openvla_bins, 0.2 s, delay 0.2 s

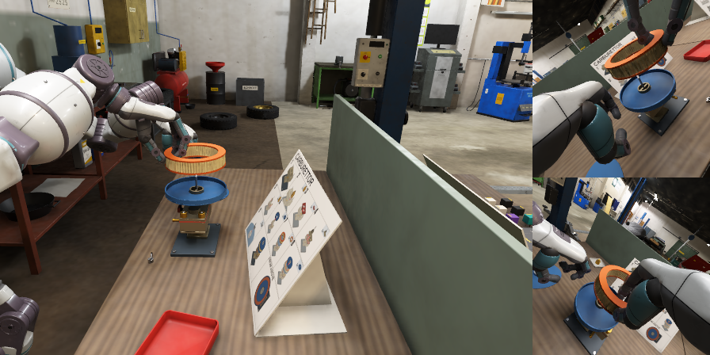R -252 -60 941, 17 88 44, 92 -30 26, 14, tips 21 38 153, 30 71 155, 5 75 154. L -254 -31 1141, 10 95 30, -93 -2 37, 12, tips 24 -35 133, 26 -82 135, 8 -54 93. Base. Camera 578, 3 -93 -38

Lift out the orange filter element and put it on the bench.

133 154 102 128 128 128 0 128 128 128 128 128 128 128 128 128 124 137 108 127 129 125 26 128 128 128 128 128 128 128 128 128 128 128 128
